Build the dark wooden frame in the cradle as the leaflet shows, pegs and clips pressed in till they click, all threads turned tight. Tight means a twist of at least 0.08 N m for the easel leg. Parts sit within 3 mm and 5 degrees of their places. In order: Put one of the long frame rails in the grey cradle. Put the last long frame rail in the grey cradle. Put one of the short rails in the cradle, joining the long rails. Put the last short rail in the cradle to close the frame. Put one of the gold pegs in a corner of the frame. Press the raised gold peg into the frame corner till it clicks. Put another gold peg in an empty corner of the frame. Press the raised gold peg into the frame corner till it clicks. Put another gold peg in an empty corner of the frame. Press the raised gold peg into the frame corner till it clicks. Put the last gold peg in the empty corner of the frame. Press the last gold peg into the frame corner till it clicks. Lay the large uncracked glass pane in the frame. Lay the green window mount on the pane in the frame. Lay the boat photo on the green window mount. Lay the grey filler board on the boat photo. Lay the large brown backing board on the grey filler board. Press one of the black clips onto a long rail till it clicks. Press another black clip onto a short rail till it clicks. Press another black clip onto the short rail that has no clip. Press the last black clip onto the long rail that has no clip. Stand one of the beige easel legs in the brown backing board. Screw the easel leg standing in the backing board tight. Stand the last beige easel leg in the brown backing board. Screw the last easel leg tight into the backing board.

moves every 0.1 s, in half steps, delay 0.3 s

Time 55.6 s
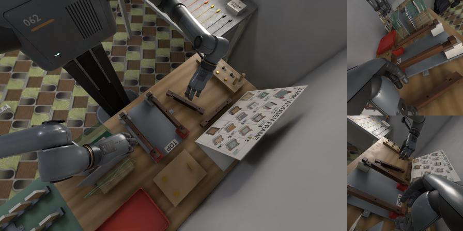C569 R457649274501600500587499550031t517523623i526570625m506570624r487540567e353620270 L527676347500600500550500587046t517485624i526422624m506422624r487460566e495633439

R438460422500512502500 L490536500
R448484432502510502500 L496526500
R460510450502506502500 L498518498
R478526472 L500510498
R494532490
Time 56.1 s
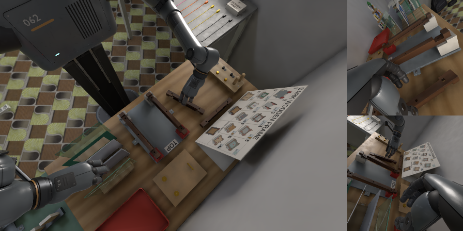C569 R440637253500600500591500540031t517523623i526570625m506570624r487540567e340610271 L522688346500600501551499586051t517487624i527419625m506419624r487460567e491636439

R500524500498502500500
hold
hold
hold
L502516502t500497500i500503500m500503500
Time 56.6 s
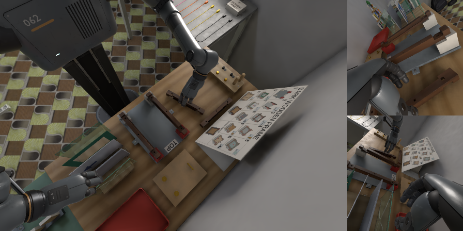C569 R436643248500600500592500538031t517523623i526570625m506570624r487540567e337611274 L522689346500600501551499586051t517487624i527419625m506419624r487460567e490636438

L502532502t500494500i500505500m500505500
L502536502500500502500
L502530500t500495499i500505500m500505500
L500524500t500495499i500505500m500505500
L500518500i500505500m500505500
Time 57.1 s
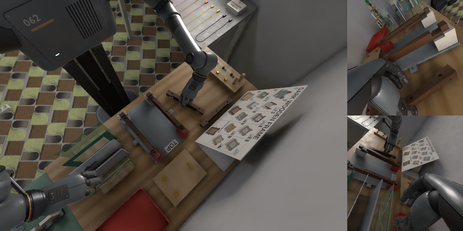C569 R436643248500600500592500538031t517523623i526570625m506570624r487540567e337611274 L522694346500600501551500586044t517484624i526423625m506423624r487460567e490637438

L500510500t499497500i500505500m500505500
L500504500t499498500i500505500m500505500
Lt500497500i500505500m500505500
Lt500497500i500505500m500505500
Lt500497500i500505500m500505500
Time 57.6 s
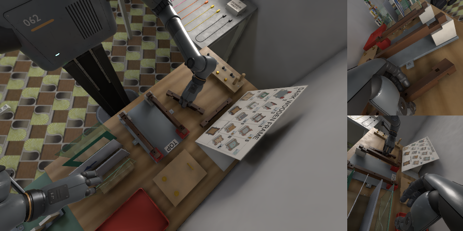C569 R436643248500600500592500538031t517523623i526570625m506570624r487540567e337611274 L522699346499600501551500586031t517478623i526430625m506430624r487460567e490638436

Lt500497500i500505500m500505500
Lt500496500i500505500m500505500
Li500505500m500505500
Lt500496500i500505500m500505500
Lt500501500i500501500m500501500
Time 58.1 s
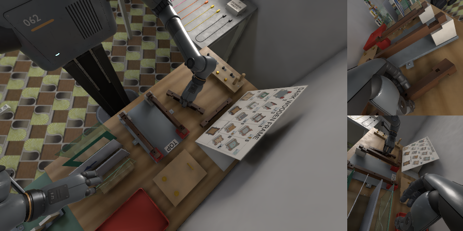C569 R436643248500600500592500538031t517523623i526570625m506570624r487540567e337611274 L522699346499600501551500586020t517474623i525437625m506438625r487460567e490638436

Lt501491498i500504498m500504498r500500499
L500502500t502480494i499508497m500507496r500500497
Lt503473490i499512495m500511494
Lt503475492r500500497
L500496500t503476491i499513495m500512494r500500497
L500476500m500512495r500500497e496500504
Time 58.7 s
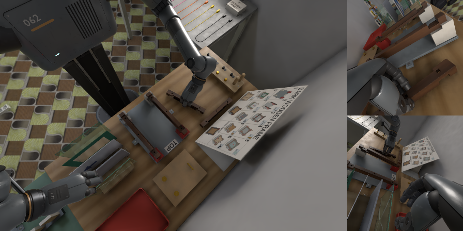C569 R436643248500600500592500538031t517523623i526570625m506570624r487540567e337611274 L522699346499600501551500586014t517471623i525441624m506441624r487460566e490638436

L500452502r500500497
L498426500498500500500
L498408496498502500500m500512494r500500497
L492412482500518500500
L486426464500536500500
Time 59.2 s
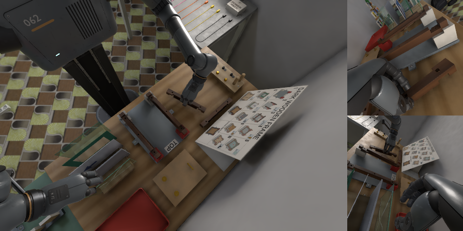C569 R437643248500600500592500538031t517523623i526570625m506570624r487540567e337611274 L522694346499600501551500586012t517470623i525441624m506441624r487460561e489637437

L482458450500548500500r500499499
L478488444500554500500
L476498442500556500500
L476498442500556500500r500499499
L476498442500556500500
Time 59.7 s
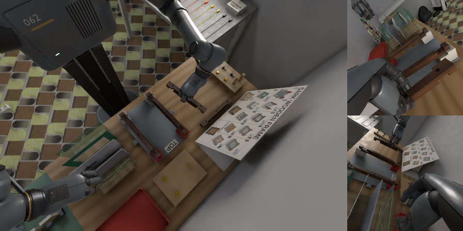C569 R436643248500600500592500538031t517523623i526570625m506570624r487540567e337611274 L519674340500600500570500572012t517470623i525441624m506441624r487460558e500634432

L476498442500558500500
L476498442500558500500
L474498442500556500500
L474498442500556500500e536460408
L476498444500556500500e538446410
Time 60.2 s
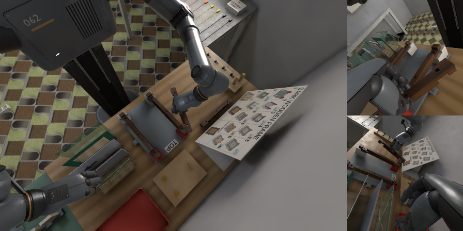C569 R436643248500600500592500538031t517523623i526570625m506570624r487540567e337611274 L513674324499600500597501525012t517470623i525441624m506441624r487458557e513632409

L480498444500556498500e528442406
L478498442498556500500e514444402
L478496444498556500500e502444400
L476498444500556500500e492440400
L478502448500550498500e480450408
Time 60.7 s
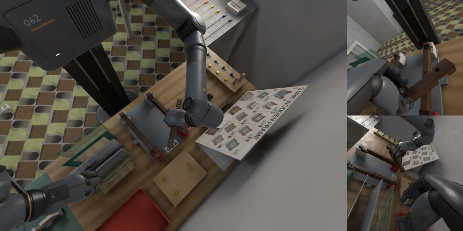C569 R436643248500600500592500538031t517523623i526570625m506570624r487540567e337611274 L506674308499600500596501472012t517470623i525441624m506441624r487458557e521622383

L484506456500542498500e472462424
L490518474498526500500e480476454
L498526490498510500500e488492478
L502518500
hold
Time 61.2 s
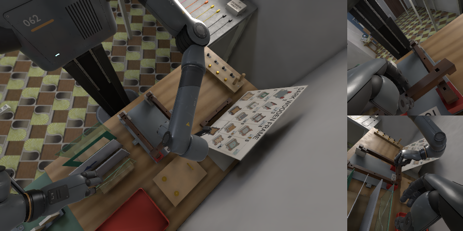C569 R436643248500600500592500538031t517523623i526570625m506570624r487540567e337611274 L501675293499600501571501430012t517470623i525441624m506441624r487458557e518608357

hold
L498500500
hold
hold
L500502502500502500500
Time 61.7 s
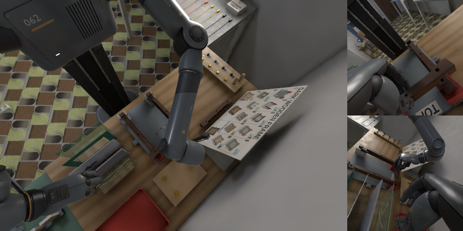C569 R437643248500600500592500538031t517523623i526570625m506570624r487540567e337611274 L501679292499600500568501427012t517470623i525441624m506441624r487458557e516607354

L498506502502504500500
L496508500504504502500
L496508500504504502500
L496510500504504502500
L498510500506502504500
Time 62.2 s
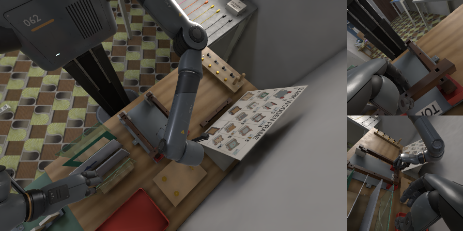C569 R437643248500600500592500538031t517523623i526570625m506570624r487540567e337611274 L500680292499600501567501426012t517470623i525441624m506441624r487458557e516608354

L500510500506500506500
L502510500506500506500
L502510500510500510500
L502510500514500512500
Le474492472
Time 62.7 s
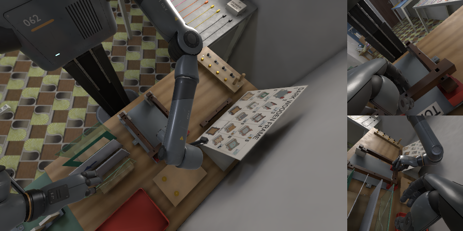C569 R436643248500600500592500538031t517523623i526570625m506570624r487540567e337611274 L499683292495600506565508425012t517470623i525441624m506441624r487458557e512609350

hold
L502498502500500500500
hold
hold
L500500500
